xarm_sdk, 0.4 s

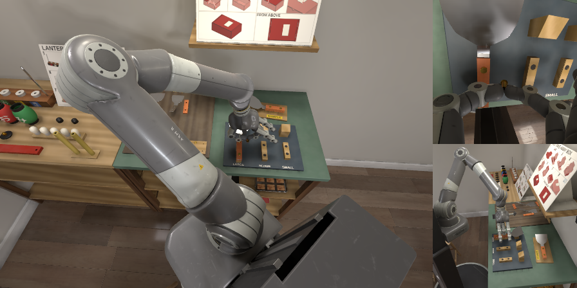R 288 -303 93, -16 -19 -97, -64 -73 24, 0, tips 0 -14 158, 30 111 168, 0 10 160, -30 111 168. Base. Head -40 56. Camera -5 111 771, 43 -36 -83, -64 -77 0
arm.set_servo_cartesian([287.5, -303.0, 92.6, 165.9, -0.2, -40.9])
arm.set_gripper_position(2)
arm.move_thumb(0.0, -14.1, 158.3)
arm.move_index(30.3, 110.8, 167.8)
arm.move_middle(0.0, 9.6, 160.3)
arm.move_ring(-30.3, 110.8, 167.9)
base.move(0.0, 0.0, 0.0)
head.move(-39.6, 55.8)

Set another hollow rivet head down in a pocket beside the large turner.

arm.set_servo_cartesian([210.0, -332.6, 77.0, 162.4, -0.3, -42.6])
arm.set_gripper_position(0)
arm.move_thumb(0.0, -11.3, 156.2)
arm.move_index(30.3, 110.7, 167.9)
arm.move_middle(0.0, 5.6, 158.4)
arm.move_ring(-30.3, 110.7, 168.0)
